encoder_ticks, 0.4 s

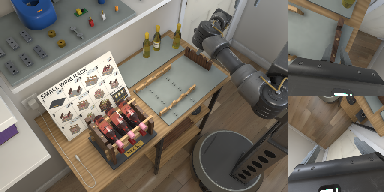R joints 141 54 -141 119 -71 21 -172, 431 -420 291, 0 0 -100, 68 74 0, 110. L joints 91 -18 -109 73 -71 -8 -1, 512 -113 110, 26 -1 -97, -6 -100 0, 28. Torso joints 875. Base. Camera 135 903 1216, 34 -42 -84, -78 -62 0
3657,2661,440,3403,1242,2286,96,110,3088,1838,803,2881,1239,1958,2040,28,875,0,0,2048

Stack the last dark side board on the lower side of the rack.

3657,2661,440,3404,1242,2286,96,110,3046,1830,773,2851,1268,1934,2023,28,875,0,0,2048
